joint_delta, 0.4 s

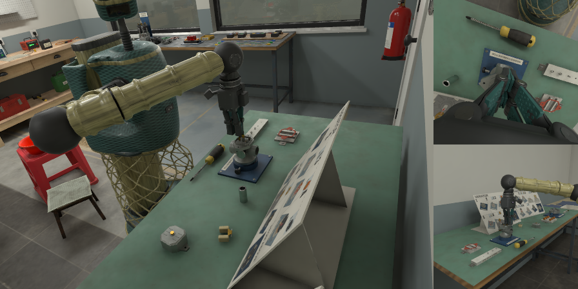R joints 114 55 83 110 -73 -98 -123, 667 -255 131, -1 0 -100, 3 100 -1, 0. Torso joints 465. Camera 1048 -977 574, -46 73 -51, 88 46 -13

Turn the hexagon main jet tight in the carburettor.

R502513500507496502492500
